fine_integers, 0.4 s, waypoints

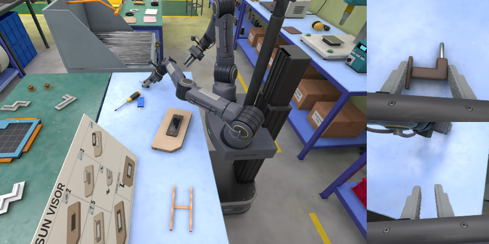R 264 -415 128, 67 24 -71, 34 -94 0, 21. L 532 -369 20, 69 -16 -71, -22 -98 0, 60. Camera 415 802 787, -9 -71 -70, -100 9 4
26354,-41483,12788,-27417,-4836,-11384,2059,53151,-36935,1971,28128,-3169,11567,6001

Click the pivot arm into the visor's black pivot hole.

27174,-37732,12398,-27171,-5894,-10837,6059,51836,-32352,7732,27580,-4558,11336,5003
